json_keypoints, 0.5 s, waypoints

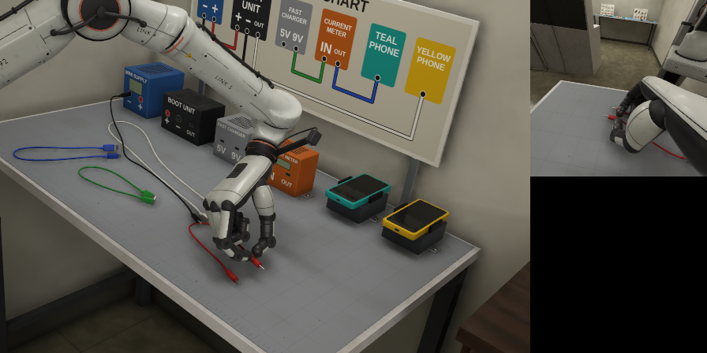R 613 -170 27, 10 -46 -88, -98 -22 1, 0, tips 24 53 155, 26 79 157, 9 62 100, -14 57 90, -30 56 81. Base. Camera 128 -1012 674, 45 78 -44, 89 -44 14
{"arm": {"points": [601.3, -114.2, 132.9, 622.6, -167.5, 27.0, 603.1, -171.9, 27.2], "thumb": [24.4, 52.9, 154.9], "index": [25.9, 78.6, 157.0], "middle": [9.2, 61.8, 99.8], "ring": [-13.7, 57.2, 89.7], "little": [-29.9, 56.5, 80.7]}, "base": [0.0, 0.0, 0.000]}

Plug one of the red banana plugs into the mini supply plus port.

{"arm": {"points": [601.3, -114.1, 143.1, 622.5, -167.6, 37.3, 602.8, -172.0, 37.5], "thumb": [25.2, 56.7, 152.8], "index": [26.1, 74.9, 154.6], "middle": [9.3, 61.9, 91.6], "ring": [-14.6, 58.6, 81.8], "little": [-29.8, 58.6, 74.5]}, "base": [0.1, 0.1, 0.000]}
